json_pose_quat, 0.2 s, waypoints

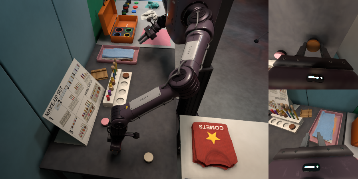R 258 -267 170, 81 14 -57, 17 -99 -1, 26. L 502 481 53, 14 -4 -99, 26 97 0, 47. Base. Camera 442 918 963, -7 -67 -74, -99 14 -3
{"right": {"position": [0.258, -0.267, 0.170], "rotation": [0.041, -0.883, -0.073, -0.462], "gripper": 0.026}, "left": {"position": [0.502, 0.481, 0.053], "rotation": [0.071, 0.128, 0.989, -0.009], "gripper": 0.047}, "base": [0.000, 0.000, 0.000]}

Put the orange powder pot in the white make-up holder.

{"left": {"position": [0.497, 0.467, 0.074], "rotation": [0.069, 0.128, 0.989, -0.010], "gripper": 0.044}}
